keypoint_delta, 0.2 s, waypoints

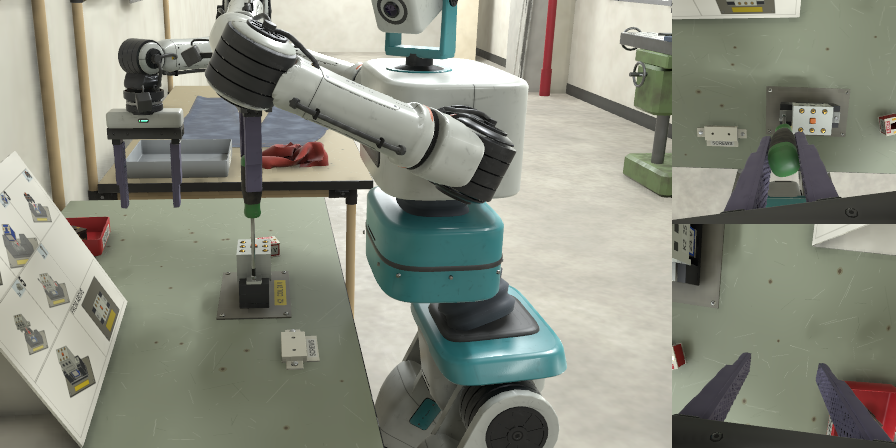R -336 410 1389, 0 100 0, -100 0 -8, 82. L -130 321 1199, 0 100 0, -26 0 97, 29. Base. Camera 538, 0 31 95, 100 -1 0

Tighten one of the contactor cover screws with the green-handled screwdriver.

R500501500499499500499499500 L499502499523500490482500508 B500500500
